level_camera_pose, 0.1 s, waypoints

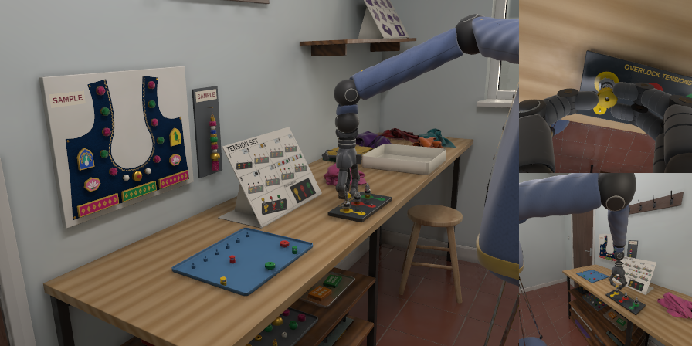R 284 512 1526, 0 100 0, 44 0 90, 17, tips 0 -21 157, 15 19 160, -15 18 160. Camera 581, -1 26 96, 100 4 0
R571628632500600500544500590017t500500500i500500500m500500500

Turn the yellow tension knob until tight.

R571628632500600500586500551002t500503499i500497499m500496499
